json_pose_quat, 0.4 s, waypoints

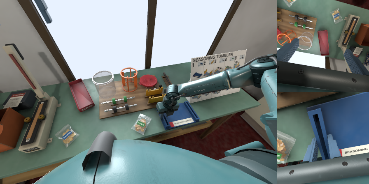R 390 -254 35, 1 4 -100, -2 -100 -4, 24. L 495 184 539, 0 0 -100, 0 100 0, 110. Base. Head -15 48. Camera 106 -21 622, 65 -17 -74, -26 -97 0
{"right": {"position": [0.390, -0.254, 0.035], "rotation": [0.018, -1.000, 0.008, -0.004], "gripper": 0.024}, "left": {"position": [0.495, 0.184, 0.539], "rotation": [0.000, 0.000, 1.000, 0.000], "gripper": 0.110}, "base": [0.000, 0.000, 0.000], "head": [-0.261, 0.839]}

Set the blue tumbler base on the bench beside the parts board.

{"right": {"position": [0.389, -0.252, 0.030], "rotation": [0.005, -1.000, 0.004, -0.001], "gripper": 0.000}}
